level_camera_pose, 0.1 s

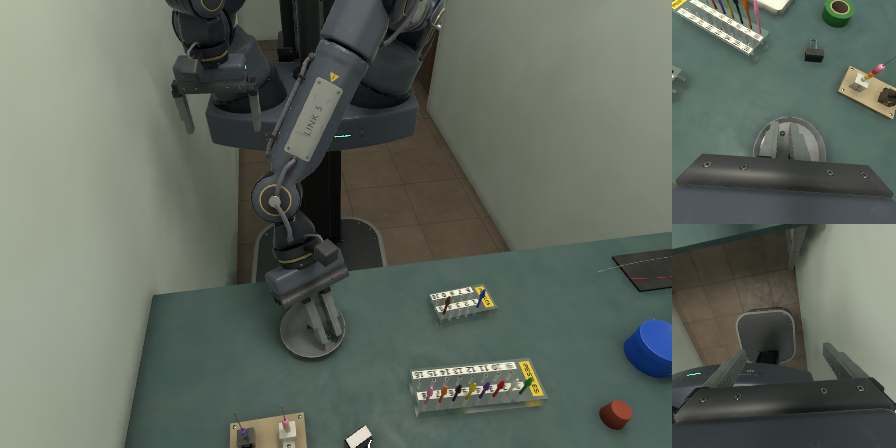R -206 412 663, 0 100 0, -100 0 -7, 110. L -14 572 335, 31 82 -48, -84 -1 -55, 14. Camera 599, 0 71 70, 100 0 0
R448603416500600500400500493110 L497643334531582452416499445014

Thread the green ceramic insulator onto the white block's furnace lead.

L496645334531582452416499445014
